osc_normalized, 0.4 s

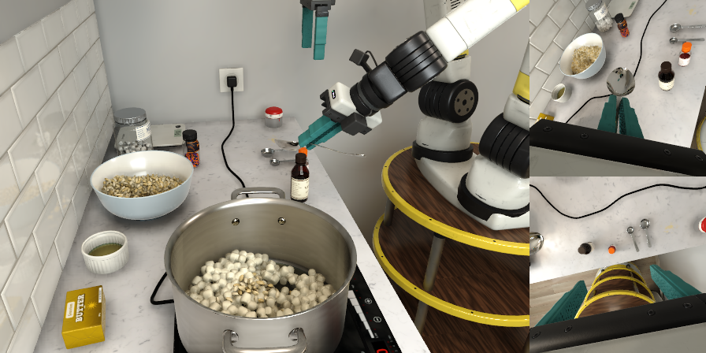R 503 -100 355, 0 0 -100, 0 -100 0, 110. L 576 176 236, 54 -46 -70, -84 -22 -50, 8. Camera 787 968 607, -13 -86 -49, -99 15 0

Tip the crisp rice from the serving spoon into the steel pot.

[0.001, -0.002, 0.000, 0.000, 0.000, 0.000, -1.00, -0.002, -0.336, -0.286, -0.282, 0.066, -0.263, 1.00]
